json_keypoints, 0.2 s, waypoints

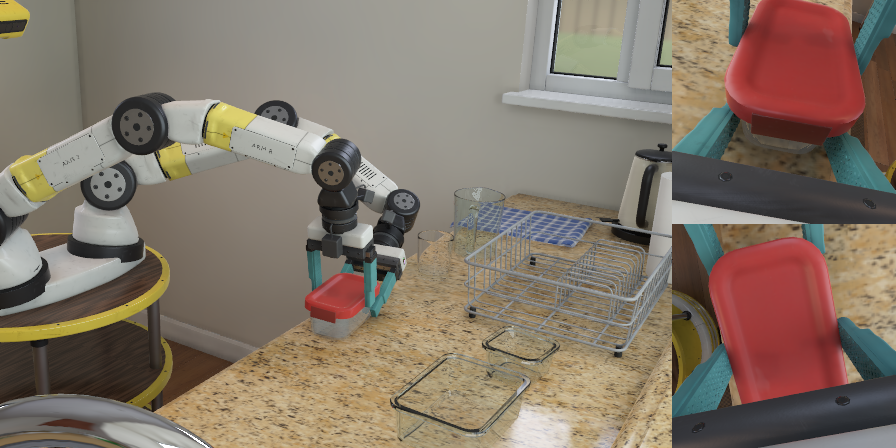R 722 134 65, -2 18 -98, 99 12 0, 97. L 714 190 20, 10 -86 -50, -99 -12 0, 77. Camera 1434 -1044 649, -50 81 -31, 84 54 3
{"right": {"points": [724.1, 113.3, 182.7, 663.2, 127.4, 64.6, 779.8, 141.4, 64.5]}, "left": {"points": [702.3, 294.0, 79.4, 666.2, 184.9, 19.9, 762.5, 196.1, 19.9]}}

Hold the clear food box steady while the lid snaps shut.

{"right": {"points": [723.9, 114.3, 171.0, 669.2, 128.5, 52.8, 773.6, 140.1, 52.6]}, "left": {"points": [702.6, 293.7, 79.9, 669.2, 185.2, 19.7, 760.2, 195.7, 20.0]}}
